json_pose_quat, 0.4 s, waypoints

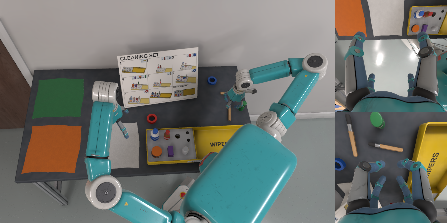R 256 -415 928, -1 1 -100, -2 100 1, 40, tips 0 -27 123, 26 0 123, 0 27 123, -27 0 123. L 491 174 1222, 0 0 -100, 0 -100 0, 126, tips 0 73 123, 73 0 123, 0 -73 123, -73 0 123. Base. Camera 87 436 2167, 27 -41 -87, -75 -66 8
{"right": {"position": [0.256, -0.415, 0.928], "rotation": [0.005, 0.009, -1.000, -0.004], "gripper": 0.040, "thumb": [0.000, -0.027, 0.123], "index": [0.026, 0.000, 0.123], "middle": [0.000, 0.027, 0.123], "ring": [-0.027, 0.000, 0.123]}, "left": {"position": [0.491, 0.174, 1.222], "rotation": [0.000, 1.000, 0.000, -0.001], "gripper": 0.126, "thumb": [0.000, 0.073, 0.123], "index": [0.073, 0.000, 0.123], "middle": [0.000, -0.073, 0.123], "ring": [-0.073, 0.000, 0.123]}, "base": [0.000, 0.000, 0.000]}

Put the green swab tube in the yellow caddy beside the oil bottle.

{"right": {"position": [0.214, -0.499, 0.919], "rotation": [0.001, 0.009, -1.000, -0.005], "thumb": [0.000, -0.026, 0.124]}, "left": {"rotation": [0.000, 1.000, 0.000, 0.000]}}
